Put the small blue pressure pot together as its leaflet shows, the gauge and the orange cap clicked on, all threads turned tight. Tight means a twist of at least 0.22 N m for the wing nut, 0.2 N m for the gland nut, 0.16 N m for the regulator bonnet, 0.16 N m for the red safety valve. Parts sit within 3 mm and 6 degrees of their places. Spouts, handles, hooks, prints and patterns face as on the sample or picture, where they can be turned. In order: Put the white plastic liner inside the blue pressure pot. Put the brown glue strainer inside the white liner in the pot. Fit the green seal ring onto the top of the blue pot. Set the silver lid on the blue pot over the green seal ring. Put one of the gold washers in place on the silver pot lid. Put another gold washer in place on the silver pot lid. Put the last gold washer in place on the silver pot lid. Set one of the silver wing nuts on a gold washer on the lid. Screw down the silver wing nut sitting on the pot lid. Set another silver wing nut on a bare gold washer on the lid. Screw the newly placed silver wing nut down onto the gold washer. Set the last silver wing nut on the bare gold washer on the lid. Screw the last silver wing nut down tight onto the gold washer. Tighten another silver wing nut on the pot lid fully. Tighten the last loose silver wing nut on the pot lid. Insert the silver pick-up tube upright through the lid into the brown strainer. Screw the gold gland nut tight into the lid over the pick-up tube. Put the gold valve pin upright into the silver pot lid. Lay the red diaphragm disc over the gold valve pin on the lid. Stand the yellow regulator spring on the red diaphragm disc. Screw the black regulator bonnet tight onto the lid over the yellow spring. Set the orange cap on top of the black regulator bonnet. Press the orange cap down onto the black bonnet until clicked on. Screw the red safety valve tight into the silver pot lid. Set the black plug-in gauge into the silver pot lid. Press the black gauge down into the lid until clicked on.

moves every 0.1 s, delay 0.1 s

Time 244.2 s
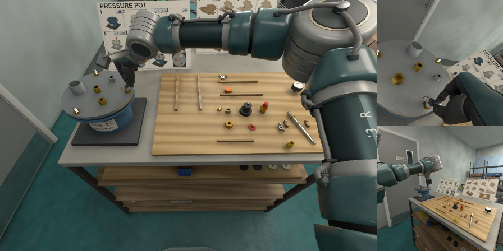C552 R452587364493600507427490568000t515541624i516554625m506545563r490543556l478542551e551529315 E500552

R499501498497500496500t500499500i500501500
R500501497496500496500t500499500
R501501497497500497500t500498500i500501499
R502501497498500498500t500497500i500501499
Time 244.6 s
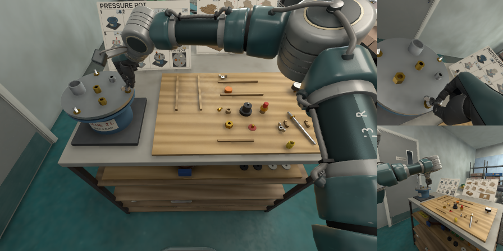C552 R452587364498600503427497568000t515540624i516557626m506545563r490543556l478542551e549529315 E500552

R502500496t500494500i499504499m500500502r500499501l500499501
R502499496499500499500t500488500i499510499m500501504r500500503l500500503
R502499497t500484500i499516499m500500505r500499504l500499504
Rt500483501i499520499m500498507r500497504l501497504
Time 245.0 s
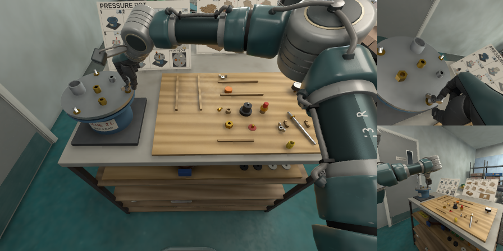C552 R453587363500600501427499568014t515528624i515569625m507546567r490542559l478541554e549528315 E500552

Rt500488500i500511500r500498505l501498505
Ri500502501m500499505r500499505
hold
R501500497500500499500m500500502r500500502l500500502
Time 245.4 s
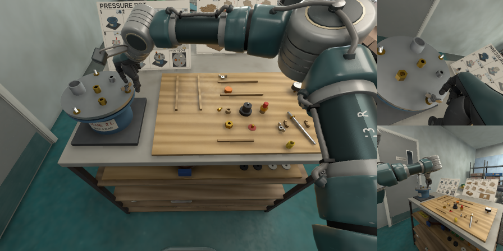C552 R453587363500600500427499568029t515517624i515579625m507543573r490540564l478539558e549528315 E500552

R509500492
R516500486r500500501
R514499482
R506500479499500500500
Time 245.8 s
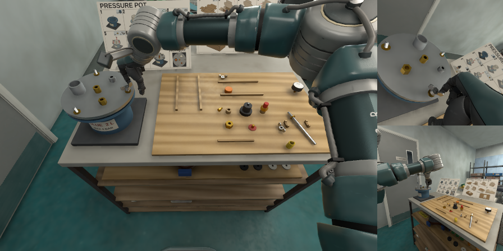C552 R458587358500600501427500569031t515516624i514582626m507543574r490540566l478539560e555527314 E500552

R495500481i501495499e498494499
R485500484i502493499
R478500491i503493500
R477500500
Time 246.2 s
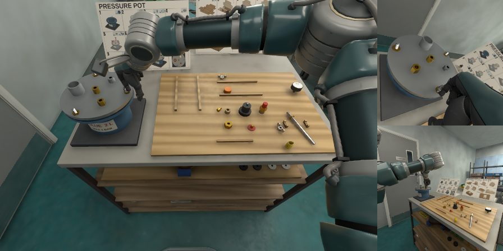C552 R456588353500600500428500569028t515516624i514576625m507543574r490540566l478539560e554525313 E500552

R482501510i502501501
R491501517i501505501
R503501518i500507500
R513500514i499507500
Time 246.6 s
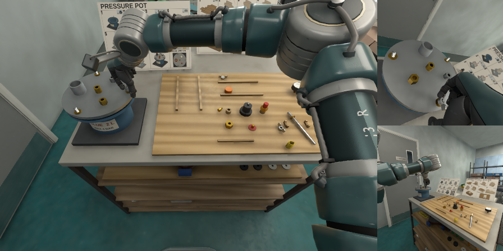C552 R451588358501600500427501568027t515516624i517572625m507543574r490540566l478539560e548527315 E500552

R518500505i498506500
R520500496i498504500e517496497
R514499487
R506499481i499496500
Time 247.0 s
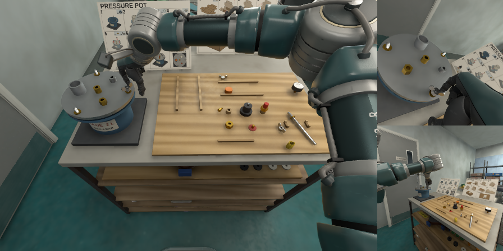C552 R458588359500600500427500568032t515516624i515583625m507543574r490540566l478539560e553528315 E500552

R496500481i499493500
R486500483i501490500
R478500489i502491500
R473501495i502493500
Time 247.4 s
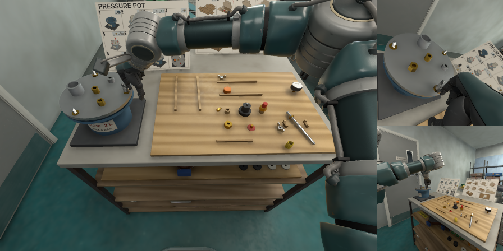C552 R456588354501600500429500570029t515516624i513577625m507543574r490540566l478539560e554525313 E500552

R479501507i502500501
R490502515i501505501
R504501518i501507501e499504501
R514501514i500507500e507502500
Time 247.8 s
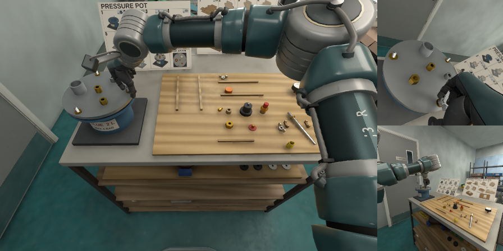C552 R451588358501600500427501568026t515516624i516572625m507543574r490540566l478539560e548528316 E500552

R519499505i499506500
R519499496i498504500
R514499487
R506500481i498497500
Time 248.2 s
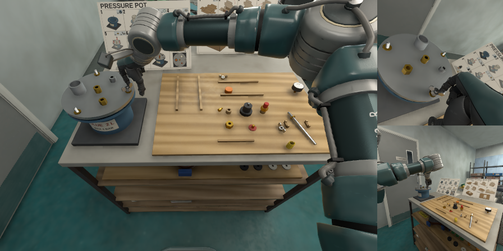C552 R458588359500600500427500568032t515516624i516583626m507543574r490540566l478539560e553528315 E500552

R496500480i499493500
R486500482i501490500
R478500489i502491500
R473500495i503493500
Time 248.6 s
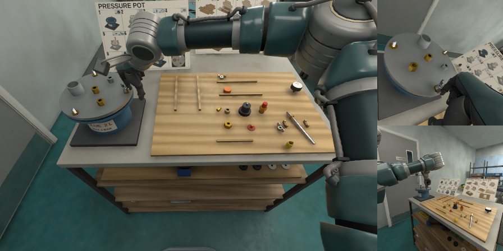C552 R456588354501600501429500570029t515516624i513577625m507543574r490540566l478539560e554526313 E500552

R479501506
R489501515i501505501e488506503
R503501517i500507501
R513500514500500500500i500508500
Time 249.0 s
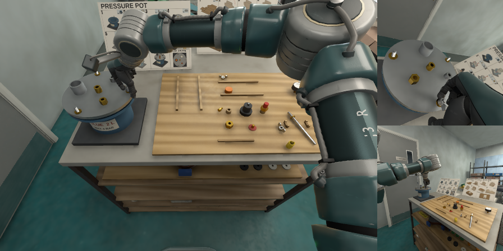C552 R451588358501600500427501569026t515516624i516571625m507543574r490540566l478539560e548527316 E500552

R519500505i499507500
R520500496i498505500
R514499487
R506499481i499497500
